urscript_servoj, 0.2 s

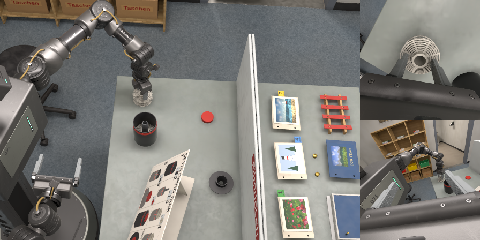R joints 72 36 -19 132 -58 31 -68, 342 -71 563, -23 96 -17, 97 22 -4, 110. L joints 92 76 -122 98 -60 -3 -24, 381 567 53, -1 0 -100, 71 -71 0, 53. Torso joints 865. Base. Camera 833 -605 1965, -11 49 -86, 96 29 5
servoj([1.2566, 0.6220, -0.3274, 2.2997, -1.0048, 0.5401, -1.1856]) # right
rq_move(0) # right
servoj([1.6033, 1.3271, -2.1328, 1.7127, -1.0474, -0.0611, -0.4218]) # left
rq_move(131) # left
set_torso([0.865])
set_base([0.000, 0.000, 0.0000])

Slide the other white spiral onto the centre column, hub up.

servoj([1.2547, 0.6229, -0.3271, 2.2990, -1.0045, 0.5412, -1.1878]) # right
servoj([1.5828, 1.3260, -2.1195, 1.7119, -1.0376, -0.0676, -0.4222]) # left
